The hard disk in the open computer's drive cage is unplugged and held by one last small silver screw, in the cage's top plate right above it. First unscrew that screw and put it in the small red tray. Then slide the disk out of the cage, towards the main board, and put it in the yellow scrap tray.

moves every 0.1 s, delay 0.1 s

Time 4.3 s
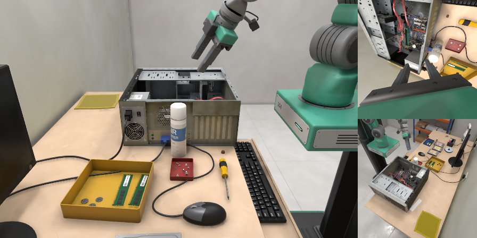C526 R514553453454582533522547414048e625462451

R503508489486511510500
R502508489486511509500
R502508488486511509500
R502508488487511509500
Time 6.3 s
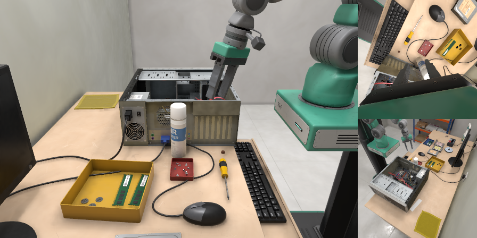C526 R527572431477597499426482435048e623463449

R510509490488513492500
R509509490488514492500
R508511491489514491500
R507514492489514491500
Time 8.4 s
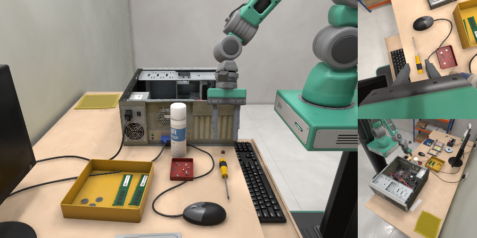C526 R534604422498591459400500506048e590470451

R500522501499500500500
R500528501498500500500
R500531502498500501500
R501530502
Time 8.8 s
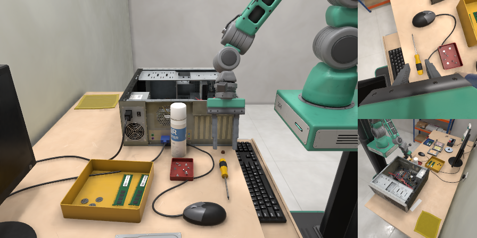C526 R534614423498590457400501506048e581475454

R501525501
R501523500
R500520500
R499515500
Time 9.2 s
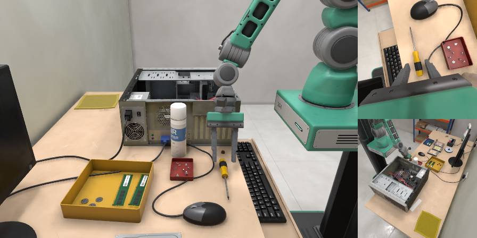C526 R534625423498590457400500506048e574481455

R500510500
R500505500
R500502500499500500500
hold
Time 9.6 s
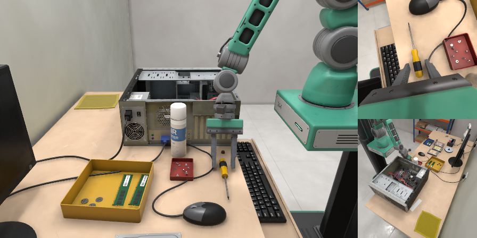C526 R534628423497590456400499506048e572483455

hold
hold
R500502500501500499460
R500502500501500499460
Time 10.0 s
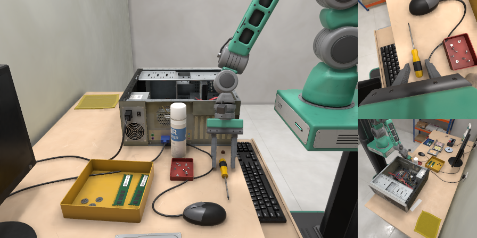C526 R534628423497590456400499506048e572483456

R500502500500500499460
hold
hold
R503502500500500499460
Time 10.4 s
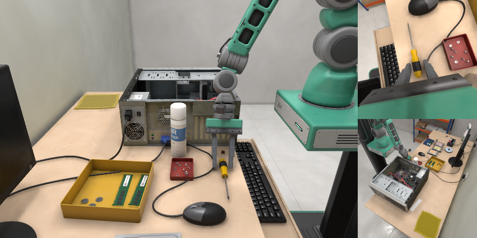C526 R533628423496590456400499506026e572483456

hold
hold
hold
hold
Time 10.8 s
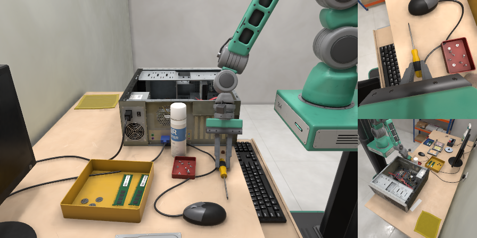C526 R534628423496590456400498506021e572483456

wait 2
R503496500
R503489500
R500478500
R500470499
R499460500
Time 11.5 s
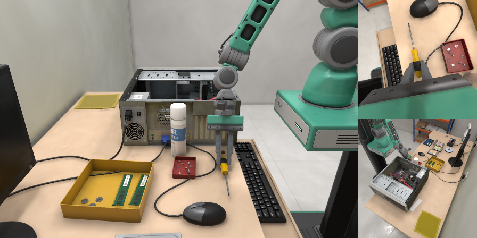C526 R534620423497590456400499506021e578478455

R499452500
R500447500
R500446502501500499500
R499444506502499499500
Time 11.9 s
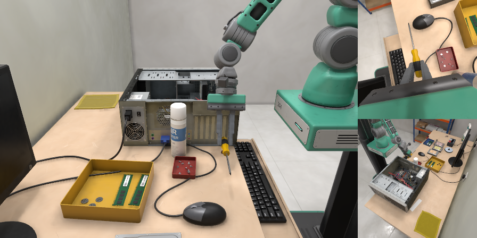C526 R534602423497590457400499506021e595468452

R498445512504499500500
R497449521507499500500
R497454529511498500500
R496459538514497500500
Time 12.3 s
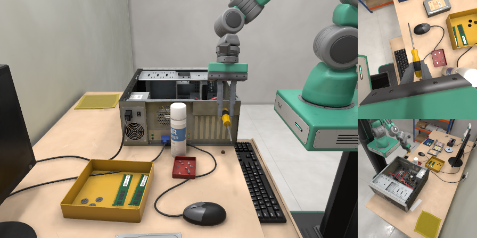C526 R533580430497593464400498505021e610463449

R496465544517497500500
R495472549519498500500
R495477552520497501500
R495481552520497501500
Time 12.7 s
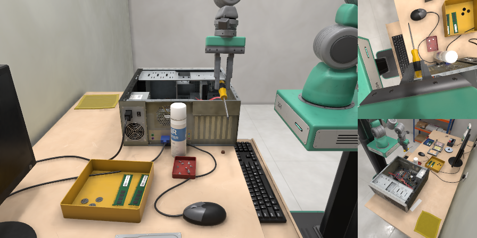C526 R532567448497599486400497500021e619462447

R496482553521497501500
R496481553521497501500
R495480553521497501500
R495480553521497501500
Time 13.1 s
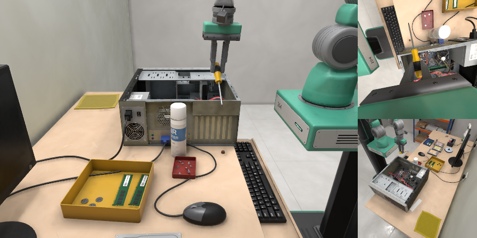C526 R530558472495598517400496494021e620461447

R495481553521498500500
R495480552521498500500
R495480552521497501500
R495479553522497501500
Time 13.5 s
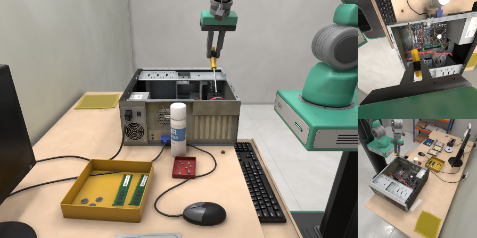C526 R529551491494592540400497491021e616461448

R496479553522497501500
R496482552521498501500
R497485553521500501500
R498491552521502501500
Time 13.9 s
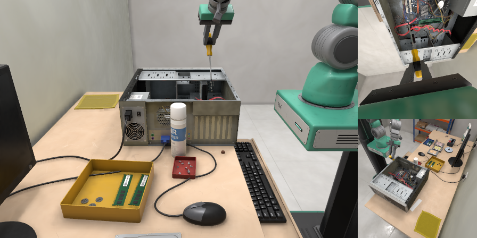C526 R528543513491577564401499487021e611461448

R498496550520504500500
R500501546518506500500
R501504540516507501500
R501505532514506501500
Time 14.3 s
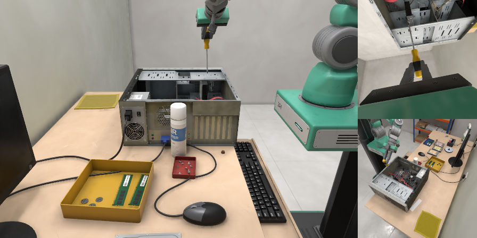C526 R528542532496558581400502494021e599464450

R501504526511505501500
R501503519508503500500
R500502512505502500500
R500501505503501500500
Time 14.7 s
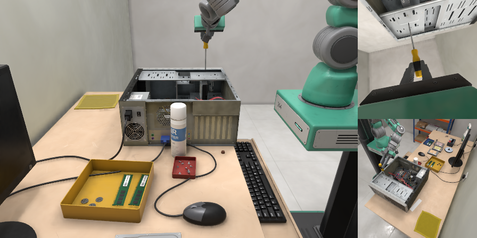C526 R528544542501546589400501501021e591467452

R500500502
hold
hold
hold
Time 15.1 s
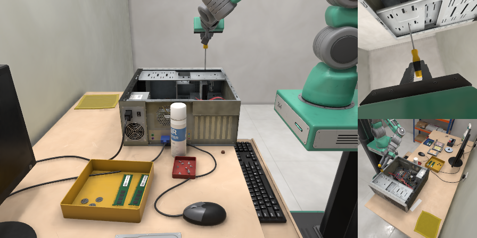C526 R528544543502545589400501501021e590467452

R500504498
R501507496500500501500
R501511495
R501512495
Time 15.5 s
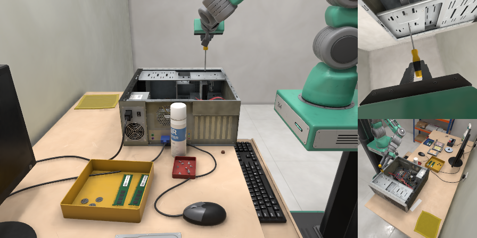C526 R528547541501545589400500501021e590468452

R500511497499500500500
R499508499
R500505500
hold
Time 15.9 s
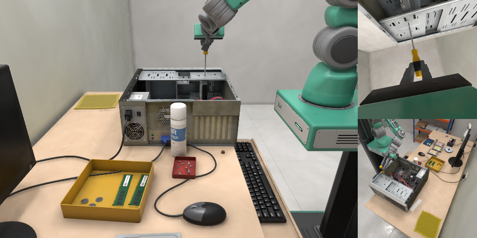C526 R528550541501546589400500501021e588468452

hold
R500499500
hold
R500500500
R499501500
R499502500
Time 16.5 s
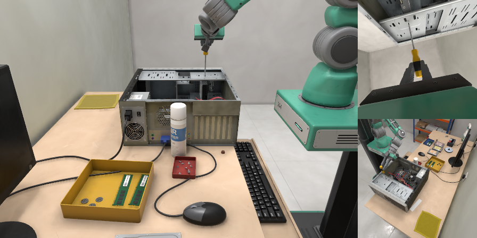C526 R528551541501546589400500501021e588468452

R500503500
R500504500
R500504500
hold
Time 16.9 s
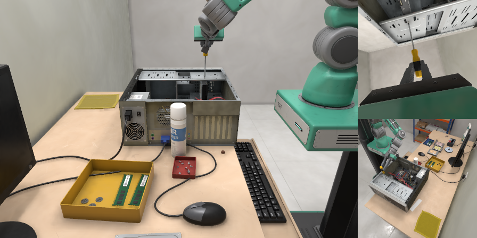C526 R528552541501546589400500501021e587469452

hold
R500501500500495500500
R500502500500492500500
R500502500500497501500
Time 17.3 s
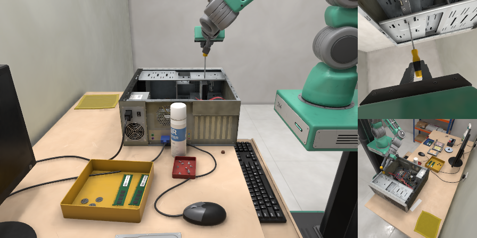C526 R528552541495545589400500495021e590468452

R500502500500505500500
R499502500500507499500
hold
hold
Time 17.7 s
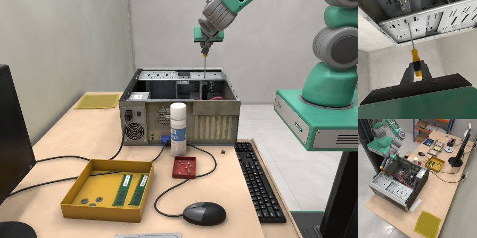C526 R528552541501545589400501501021e587469452

R500502501499495501500
R500502501499492500500
R500502501499497500500
R500502501499505500500
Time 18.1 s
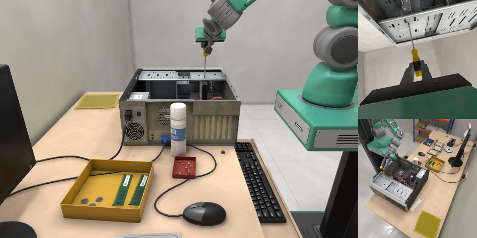C526 R528552541497545589400500497021e590468452

R499502500500506500500
R500502500500503500500
hold
hold
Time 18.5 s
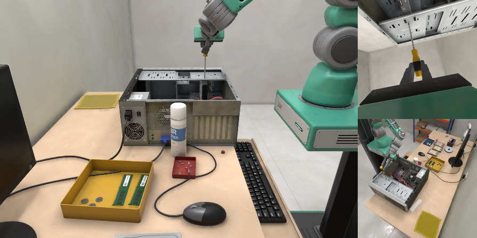C526 R528552541501545589400500501021e587469452

hold
R500502501500495500500
R500502501500492500500
R500501501500498500500
R500501501499506500500
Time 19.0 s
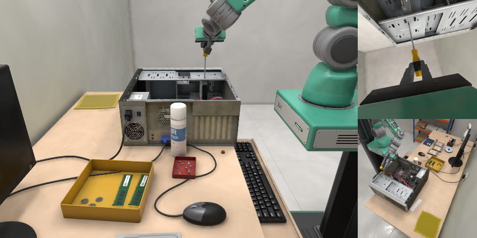C526 R528552541496545589400500495021e590468452

hold
R500501500500503500500
hold
hold
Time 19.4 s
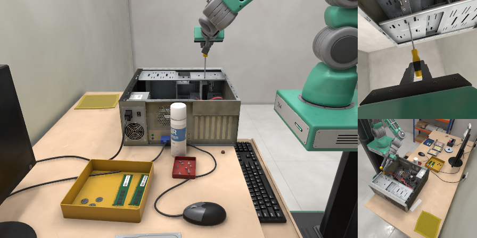C526 R528552541501546589400500501021e587469453

hold
R500501500500495501500
R500502500500490500500
R500502500500485500500
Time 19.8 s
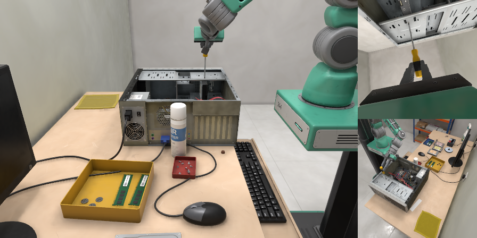C526 R528552541497545589400500497021e590468452

R499502500500482500500
R499503501500481500500
R499503501499481500500
R499503500499480499500
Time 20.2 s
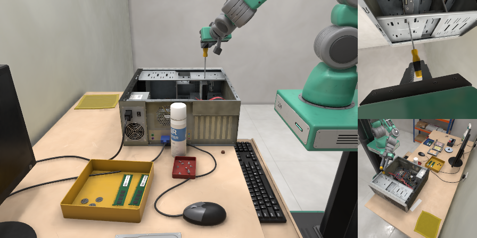C526 R528552541473545585405500470021e605464451

R499503499500479499500
R499503499500479499500
R499504499499479499500
R499504499499479498500
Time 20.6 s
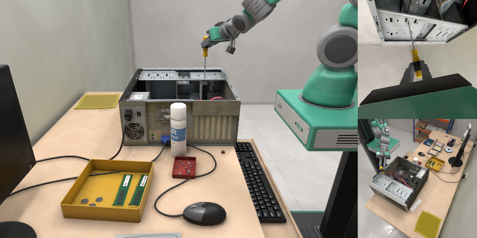C526 R528552541453545576415500447021e617463447

R499504498500480498500
R500504498500482499500
R500503499499486499500
hold
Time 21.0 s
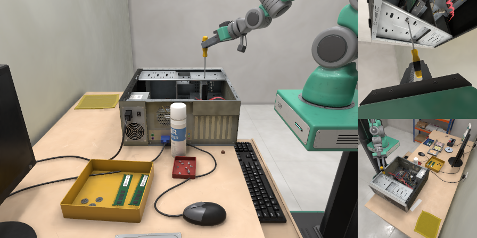C526 R527552541434544561432500427021e618463445

hold
R501503499500499499500
hold
hold
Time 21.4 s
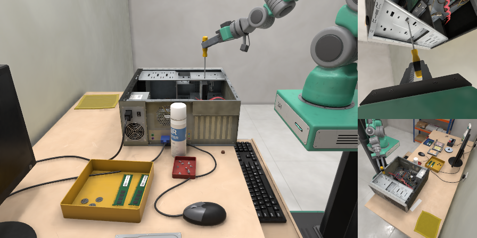C526 R527552541432544558435500424021e618463446

R500503500
R500503500499498498500
R500503500499493499500
R501503500499488499500
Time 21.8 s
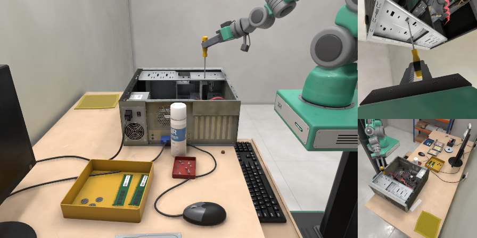C526 R527552541430545555439500421021e617463447

R500503499499484499500
R500503499500482499500
R500503499500481499500
R500503499500480499500
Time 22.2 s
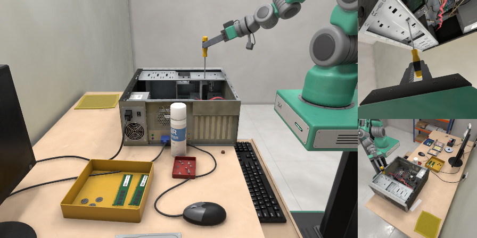C526 R527552540417545534463500407021e614464456

R501503499500480499500
R501503499500480499500
R500503499500480499500
R500503499501480499500
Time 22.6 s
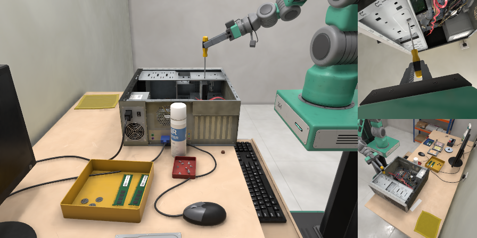C526 R527552540412545511487500401021e613467472

R500503499501481500500
R500503500500481500500
R500503500500480500500
R500503500501482500500
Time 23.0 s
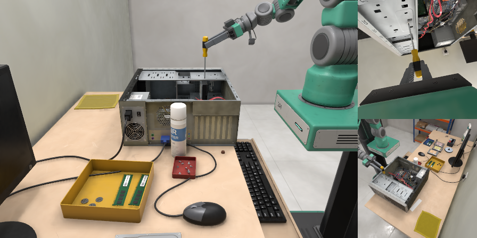C526 R527552540412546486515500401021e612474487

R500503499501486500500
R500503500501490500500
hold
hold
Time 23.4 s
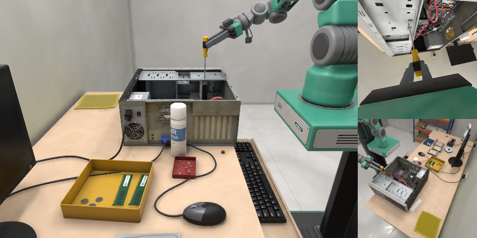C526 R527552540415545473530500405021e611479495

hold
R499497500
R499490501
R500478500
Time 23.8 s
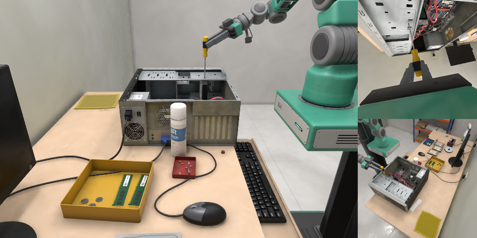C526 R527550540415546474530501405021e612478494

R501472499500500500500
R500471496499501498500
R500476491497503496500
R500489480494507493500
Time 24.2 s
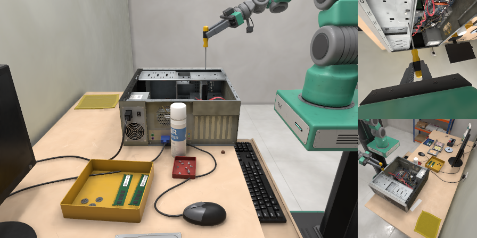C526 R527539537416548476526497404021e612474489

R501501473492510491500
R502509468491512489500
R503512467491513487500
R502512467491512487500
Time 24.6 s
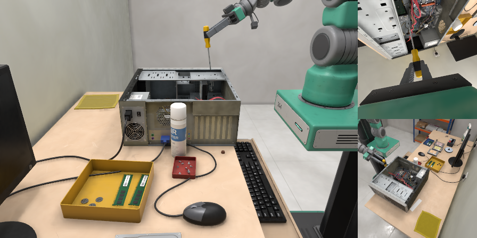C526 R528542525420557482510483402021e613466471

R502511467491512487500
R503512467491512487500
R503512467491512487500
R503511467491512488500
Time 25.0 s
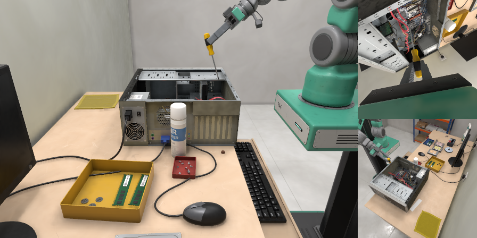C526 R528547512428569487488470405021e615462454

R502511467491513488500
R503511466491513488500
R503511466491512488500
R503511466490512487500
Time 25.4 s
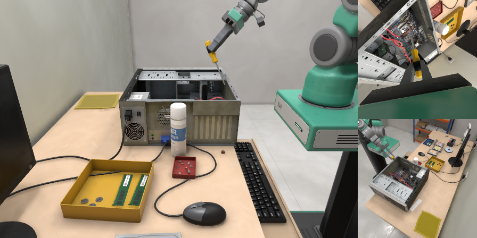C526 R529553496440580490463461416021e620462441

R503511466490512487500
R503511466491512488500
R503511466491512488500
R503511465491513488500
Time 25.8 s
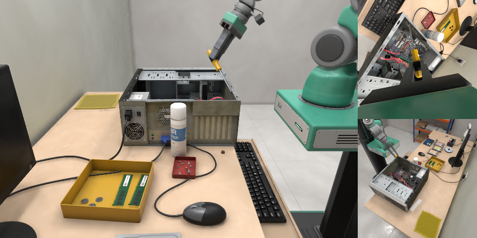C526 R530557481453588488441460430021e626462437

R503510465490513488500
R503510466490512488500
R503510465490512488500
R503510465491512488500
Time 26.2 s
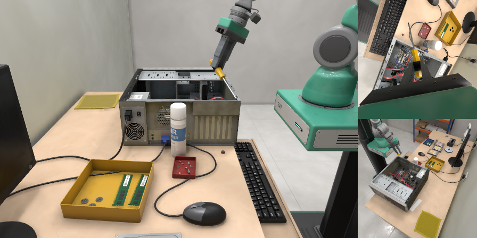C526 R531561469465592484425462445021e629462439

R503510465491513488500
R503510465490513488500
R502510465490512488500
R503510464490512488500
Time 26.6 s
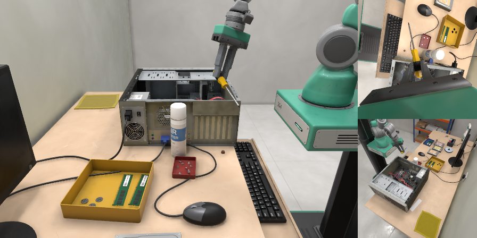C526 R532566452479595476410472467021e626462443

R503510464490513488500
R503510464490513489500
R502511465490512489500
R502516465490512489500
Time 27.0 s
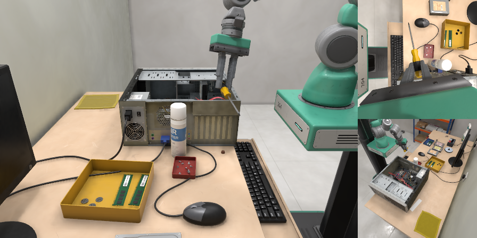C526 R533570439489594467403483485021e619461447

R502522467491512489500
R502530472492510491500
R501538476493509492500
R501546483495507494500
